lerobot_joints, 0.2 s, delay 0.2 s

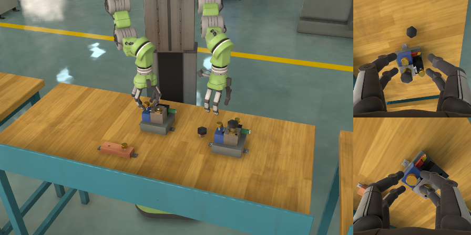R joints -24 -26 51 86 122 145 30, 380 -63 115, -1 0 -100, -44 90 0, 32, tips 19 -24 147, 18 24 146, -18 24 146, -18 -23 146. L joints 5 -26 86 45 50 -134 16, 476 232 173, 0 0 -100, -88 48 0, 64, tips 19 40 147, 18 -40 147, -18 -40 147, -18 40 147. Torso joints 843. Base. Camera 1732 171 991, -82 -7 -57, -7 100 -2
{"right_j1.pos": -24.2, "right_j2.pos": -25.8, "right_j3.pos": 51.1, "right_j4.pos": 85.8, "right_j5.pos": 122.3, "right_j6.pos": 145.0, "right_j7.pos": 30.2, "right_grip.pos": 26, "right_thumb_x.pos": 19.0, "right_thumb_y.pos": -24.0, "right_thumb_z.pos": 146.5, "right_index_x.pos": 18.4, "right_index_y.pos": 24.4, "right_index_z.pos": 146.3, "right_middle_x.pos": -18.4, "right_middle_y.pos": 23.5, "right_middle_z.pos": 146.2, "right_ring_x.pos": -18.4, "right_ring_y.pos": -23.3, "right_ring_z.pos": 146.3, "left_j1.pos": 5.0, "left_j2.pos": -25.6, "left_j3.pos": 86.3, "left_j4.pos": 45.0, "left_j5.pos": 49.6, "left_j6.pos": -133.7, "left_j7.pos": 15.8, "left_grip.pos": 50, "left_thumb_x.pos": 18.7, "left_thumb_y.pos": 39.7, "left_thumb_z.pos": 147.0, "left_index_x.pos": 18.4, "left_index_y.pos": -39.8, "left_index_z.pos": 146.7, "left_middle_x.pos": -18.4, "left_middle_y.pos": -39.7, "left_middle_z.pos": 146.8, "left_ring_x.pos": -18.4, "left_ring_y.pos": 39.6, "left_ring_z.pos": 146.6, "t1.pos": 843.3, "forward.pos": 0.0, "left.pos": 0.0, "turn_left.pos": 0.0}

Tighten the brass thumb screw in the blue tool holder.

{"right_j1.pos": -24.8, "right_j2.pos": -31.5, "right_j3.pos": 60.0, "right_j4.pos": 79.8, "right_j5.pos": 127.0, "right_j6.pos": 138.8, "right_j7.pos": -19.7, "right_grip.pos": 26, "right_thumb_x.pos": 18.9, "right_thumb_y.pos": -23.9, "right_thumb_z.pos": 146.5, "right_index_x.pos": 18.4, "right_index_y.pos": 24.3, "right_index_z.pos": 146.4, "right_middle_x.pos": -18.4, "right_middle_y.pos": 23.0, "right_middle_z.pos": 145.8, "right_ring_x.pos": -18.4, "right_ring_y.pos": -23.0, "right_ring_z.pos": 146.0, "left_j1.pos": 5.0, "left_j2.pos": -25.5, "left_j3.pos": 86.3, "left_j4.pos": 45.0, "left_j5.pos": 49.6, "left_j6.pos": -133.7, "left_j7.pos": 15.8, "left_grip.pos": 51, "left_thumb_x.pos": 18.7, "left_thumb_y.pos": 40.0, "left_thumb_z.pos": 147.0, "left_index_x.pos": 18.4, "left_index_y.pos": -40.2, "left_index_z.pos": 146.7, "left_middle_x.pos": -18.4, "left_middle_y.pos": -40.3, "left_middle_z.pos": 146.7, "left_ring_x.pos": -18.4, "left_ring_y.pos": 39.9, "left_ring_z.pos": 146.6, "t1.pos": 843.3, "forward.pos": 0.0, "left.pos": 0.1, "turn_left.pos": 0.0}
